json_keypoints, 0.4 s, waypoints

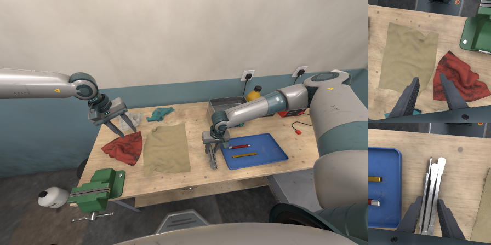R 463 -217 931, -1 0 -100, 6 100 0, 38. L 524 203 1112, 0 -21 -98, -35 92 -20, 49. Base. Head -8 48. Camera 134 -12 1580, 66 -9 -75, -14 -99 0
{"right": {"points": [464.0, -216.8, 1051.4, 461.0, -245.7, 931.5, 464.7, -188.3, 931.4]}, "left": {"points": [524.2, 228.4, 1228.9, 512.3, 235.1, 1104.7, 536.3, 171.4, 1118.4]}, "base": [0.0, 0.0, 0.000], "head": [-0.140, 0.839]}

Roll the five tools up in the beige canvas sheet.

{"right": {"points": [470.3, -180.9, 1060.3, 461.2, -206.5, 940.5, 477.5, -155.7, 940.2]}, "left": {"points": [524.3, 228.9, 1228.7, 512.4, 235.5, 1104.5, 536.5, 171.8, 1118.2]}, "base": [-0.1, 0.0, 0.000]}
